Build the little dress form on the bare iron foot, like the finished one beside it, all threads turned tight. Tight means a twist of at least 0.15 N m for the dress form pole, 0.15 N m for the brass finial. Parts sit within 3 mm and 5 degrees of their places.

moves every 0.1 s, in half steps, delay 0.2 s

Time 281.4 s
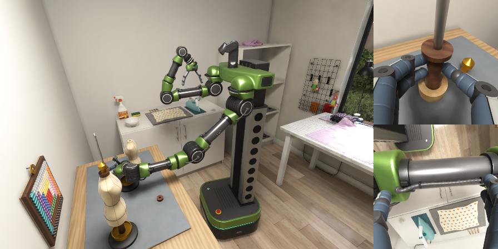C526 R507580598500600500402500478126t500425646i512574647m488574647e457603588 L377671454408534517518500598017t500516645i512482647m488481647e504649465

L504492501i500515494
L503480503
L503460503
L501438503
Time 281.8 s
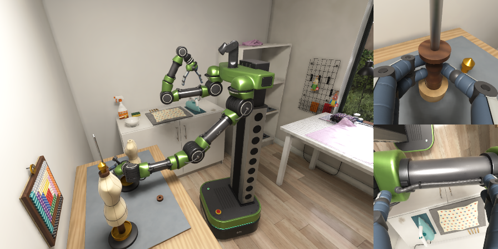C526 R507580598500600500402500478126t500425646i512574647m488574647e457603588 L377671454408534517518500598015t500514644i512482646m488482646e504649465

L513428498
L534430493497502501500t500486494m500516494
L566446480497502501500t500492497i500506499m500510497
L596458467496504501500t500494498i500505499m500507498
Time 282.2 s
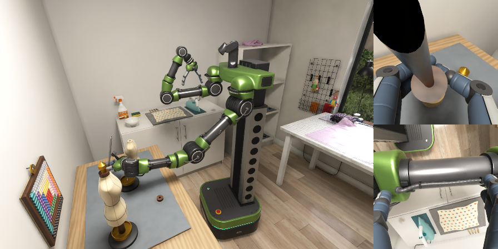C526 R507580598500600500402500478126t500425646i512574647m488574647e457603588 L378662454408534517518500598000t500502639i512493642m488491643e504649465

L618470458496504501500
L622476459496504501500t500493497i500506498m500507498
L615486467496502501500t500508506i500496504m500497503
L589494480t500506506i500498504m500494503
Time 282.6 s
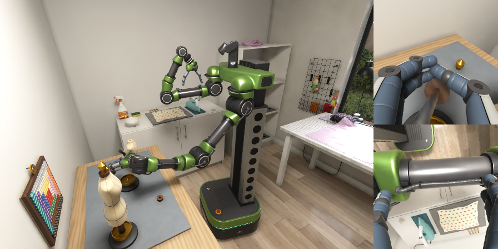C526 R507580598500600500402500478126t500425646i512574647m488574647e457603588 L395655448408534518520503598000t500500640i512493643m488494643e515660463

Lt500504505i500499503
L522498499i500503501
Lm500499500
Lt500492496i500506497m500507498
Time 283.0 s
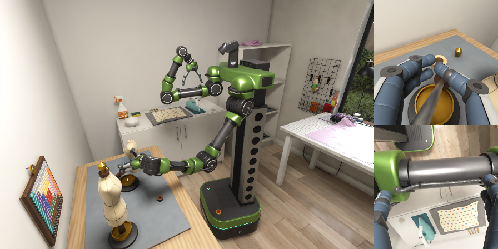C526 R507580598500600500402500478126t500425646i512574647m488574647e457603588 L406654445408534517520504598000t500506646i512492647m488489646e522665463

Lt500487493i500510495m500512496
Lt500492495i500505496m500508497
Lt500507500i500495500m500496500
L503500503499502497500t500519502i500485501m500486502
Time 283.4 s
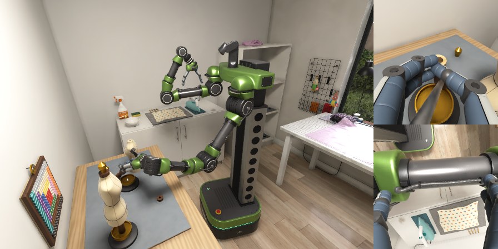C526 R507580598500600500402500478126t500425646i512574647m488574647e457603588 L407654445408534518520504598000t500501643i512495645m488494645e522665463

L505502504500502494500t500521502i500484502m500485502
L508504503499504491500i500487501
L509506503499504489500
L511508504498504487500
